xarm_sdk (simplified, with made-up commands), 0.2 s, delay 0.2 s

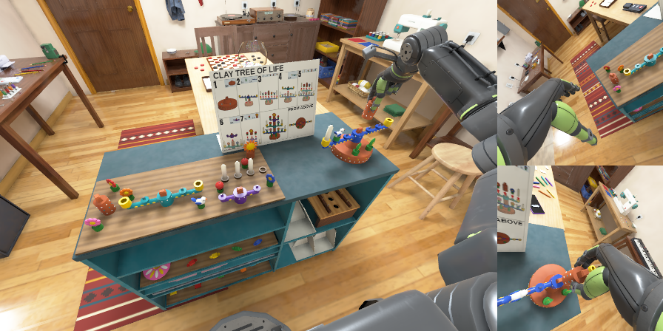R 555 -606 213, 0 0 -100, 79 -62 0, 28, tips 15 24 124, 24 67 126, 6 67 125, -11 43 56, -22 42 51. L 377 397 265, 1 0 -100, -100 0 -1, 96, tips 15 12 123, 21 -106 124, 4 -106 125, -13 -107 122, -28 -104 102. Base. Camera 99 -25 534, 67 -21 -71, -30 -95 0
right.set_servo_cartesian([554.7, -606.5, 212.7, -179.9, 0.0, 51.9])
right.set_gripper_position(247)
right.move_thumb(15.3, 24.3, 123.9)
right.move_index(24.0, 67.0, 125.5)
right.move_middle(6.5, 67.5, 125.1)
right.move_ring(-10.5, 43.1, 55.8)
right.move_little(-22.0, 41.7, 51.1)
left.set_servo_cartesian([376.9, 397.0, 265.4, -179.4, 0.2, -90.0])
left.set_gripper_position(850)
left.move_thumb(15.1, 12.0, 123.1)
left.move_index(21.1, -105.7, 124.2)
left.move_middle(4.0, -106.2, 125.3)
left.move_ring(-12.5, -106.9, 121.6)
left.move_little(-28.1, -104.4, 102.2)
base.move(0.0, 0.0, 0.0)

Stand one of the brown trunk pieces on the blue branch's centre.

right.set_servo_cartesian([555.3, -606.1, 181.9, -180.2, 0.1, 52.0])
right.set_gripper_position(118)
right.move_thumb(16.1, 41.8, 119.0)
right.move_index(22.6, 57.9, 123.2)
right.move_middle(6.2, 58.9, 122.0)
right.move_ring(-10.8, 43.5, 55.5)
right.move_little(-21.5, 41.7, 51.1)
left.set_servo_cartesian([376.8, 397.2, 265.4, -179.4, 0.1, -90.0])
